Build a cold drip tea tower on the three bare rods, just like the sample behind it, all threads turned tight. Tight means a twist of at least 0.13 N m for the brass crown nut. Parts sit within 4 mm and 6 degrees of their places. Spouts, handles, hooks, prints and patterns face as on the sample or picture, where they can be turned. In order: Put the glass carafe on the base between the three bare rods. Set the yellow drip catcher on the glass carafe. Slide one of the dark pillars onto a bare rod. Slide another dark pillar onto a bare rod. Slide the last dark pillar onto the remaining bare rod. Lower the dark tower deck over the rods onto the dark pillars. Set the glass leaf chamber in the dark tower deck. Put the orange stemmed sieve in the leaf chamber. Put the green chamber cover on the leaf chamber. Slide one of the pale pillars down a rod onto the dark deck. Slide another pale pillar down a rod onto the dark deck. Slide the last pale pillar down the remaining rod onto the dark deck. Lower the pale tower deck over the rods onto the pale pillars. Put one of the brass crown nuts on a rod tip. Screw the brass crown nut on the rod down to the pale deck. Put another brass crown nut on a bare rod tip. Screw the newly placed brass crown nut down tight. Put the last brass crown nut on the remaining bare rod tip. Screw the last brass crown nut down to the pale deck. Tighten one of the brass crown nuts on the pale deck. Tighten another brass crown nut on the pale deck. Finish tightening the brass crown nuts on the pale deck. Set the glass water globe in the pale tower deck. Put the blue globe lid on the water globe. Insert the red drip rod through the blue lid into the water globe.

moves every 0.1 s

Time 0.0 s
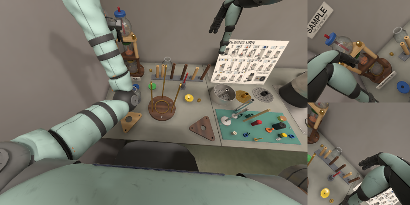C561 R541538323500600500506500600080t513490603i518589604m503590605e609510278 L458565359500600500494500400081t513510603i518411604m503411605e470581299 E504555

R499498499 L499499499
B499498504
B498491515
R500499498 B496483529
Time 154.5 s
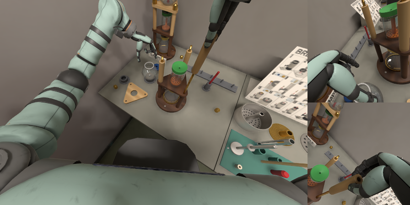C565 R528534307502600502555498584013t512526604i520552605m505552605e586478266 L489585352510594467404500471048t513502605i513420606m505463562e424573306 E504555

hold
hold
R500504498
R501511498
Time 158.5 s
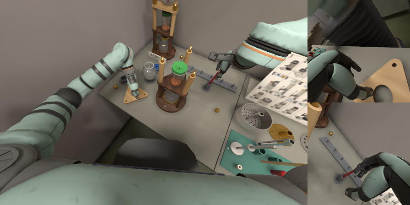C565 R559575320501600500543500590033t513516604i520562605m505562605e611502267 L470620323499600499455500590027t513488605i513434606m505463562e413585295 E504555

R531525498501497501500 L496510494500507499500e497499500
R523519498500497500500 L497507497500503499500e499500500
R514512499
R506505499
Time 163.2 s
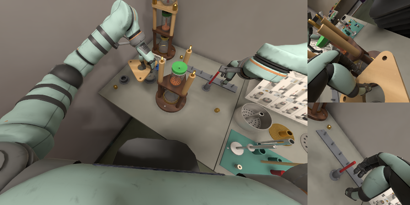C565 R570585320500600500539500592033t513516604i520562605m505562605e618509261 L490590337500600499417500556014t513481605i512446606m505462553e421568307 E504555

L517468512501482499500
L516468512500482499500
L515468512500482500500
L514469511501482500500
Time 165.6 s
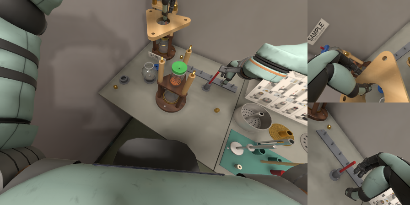C565 R570585320500600500539500592033t513516604i520562605m505562605e618509261 L508540347500600500454500411014t513480605i513446606m505462552e429521311 E504555

L503500489500482500500
L504501489500482500500
L504501488500482500500
L504502487500482500500
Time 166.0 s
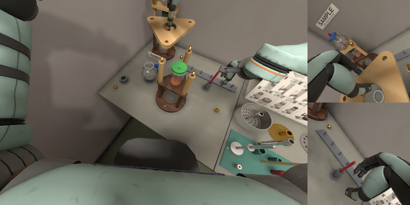C565 R570585320500600500539500592033t513516604i520562605m505562605e618509261 L510541342500600500484500401014t513480605i513446606m505462552e433514309 E504555

L505503487500482500500
L505504487500482500500
L505505487500482500500
L506507486500482500500
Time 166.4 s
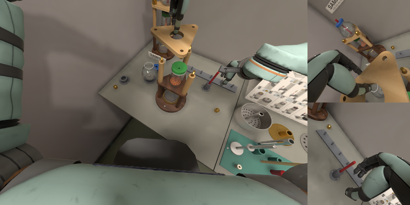C565 R570585320500600500539500592033t513516604i520562605m505562605e618509262 L513544338499600500509500400014t513480605i513446606m505462552e440505306 E504555

L506508486500482500500
L506510486500482499500
L506512486500482499500e523493493
L505514488500485500500
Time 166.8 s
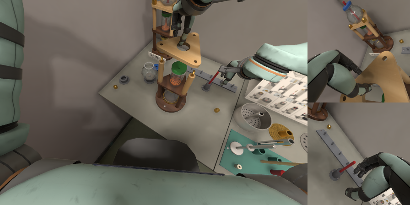C565 R570585320500600500539500592033t513516604i520562605m505562605e618509262 L516550331500600501539501408014t513480605i513446606m505462552e450499302 E504555

L503515492500490500500
L501511495500495500500
L499504497
hold
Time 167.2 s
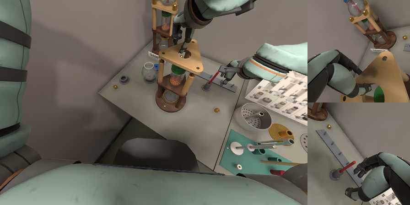C565 R570585320500600500539500592033t513516604i520562605m505562605e618509262 L517554330499600501545501411014t513480605i513446606m505462552e454499301 E504555

hold
hold
L498500501499501499500
L496501502498502498500
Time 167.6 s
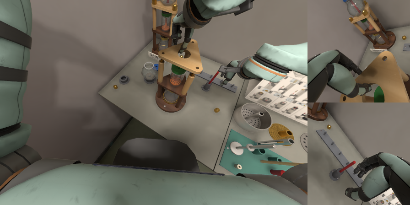C565 R570585320500600500539500592033t513516604i520562605m505562605e618509262 L517555330500600500544499410014t513480605i513446606m505462552e454500302 E504555

L496502501
L498503500
L499503499
L500502498
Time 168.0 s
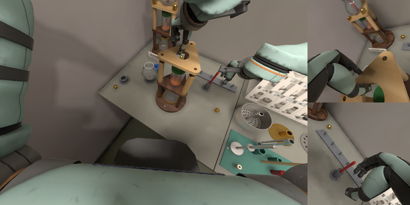C565 R570585320500600500539500592033t513516604i520562605m505562605e618509261 L517557331501600499544498410014t513480605i513446606m505462552e452501303 E504555

L499501499
hold
hold
hold
L499498498
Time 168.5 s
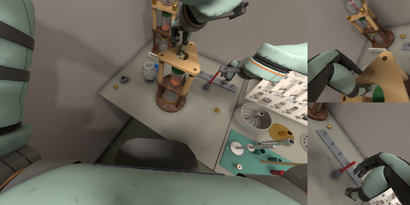C565 R570585320500600500539500592033t513516604i520562605m505562605e618509262 L516557331501600499544498410014t513480605i513446606m505462552e452501303 E504555

hold
L499498498
hold
hold
L498501499
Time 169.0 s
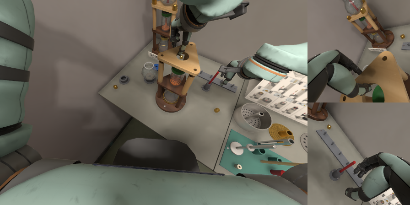C565 R570585320500600500539500592033t513516604i520562605m505562605e618509262 L516557331501600499544498410014t513480605i513446606m505462552e452501303 E504555

L498504499
L499505499
L499505499t500479493
L499504499
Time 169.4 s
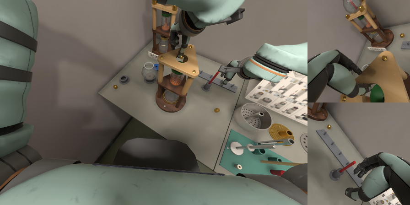C565 R570585320500600500539500592033t513516604i520562605m505562605e618509262 L516560331501600499544498410014t513480604i513446606m505462552e453503303 E504555

L498503499
hold
hold
L499499499
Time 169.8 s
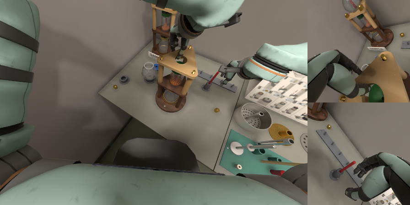C565 R570585320500600500539500592033t513516604i520562605m505562605e618509262 L516561331501600499544499410014t512480604i513446606m505462552e452503304 E504555

hold
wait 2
R500499499499504499500i500501500m500501500 Lt501489498i502511497
R502501499498509499500 Lt501500500i500501500
R504506499497513498500 Lt500501500i500499500
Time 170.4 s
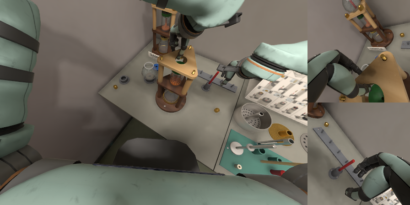C565 R570585320501600499543500590033t513516604i520563605m505563605e617509264 L516561331501600499544499410014t512481604i513446606m505462552e453503304 E504555

R506512497496515497500 Lt500501500i500498500
R508518493495516497500 Lt500501500i500498500
R511523489496516498500 L499498499t500502500i500497500
R513527485496516497500 L499491498t500508499i500490499m500501504
